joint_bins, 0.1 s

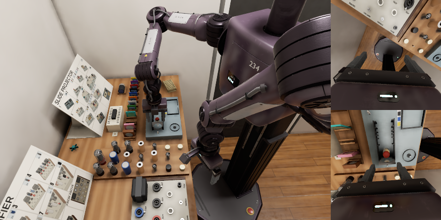R joints 83 64 -106 122 -72 -15 76, 356 -252 121, 1 0 -100, -94 35 -1, 63. L joints 136 8 -143 136 -31 8 24, 305 97 197, 0 0 -100, 8 -100 0, 110. Torso joints 837. Base. Camera 540 369 864, -24 -64 -73, -92 40 -4

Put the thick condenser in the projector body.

130 125 131 117 126 134 121 152 128 128 128 128 128 128 128 255 128 128 128 128
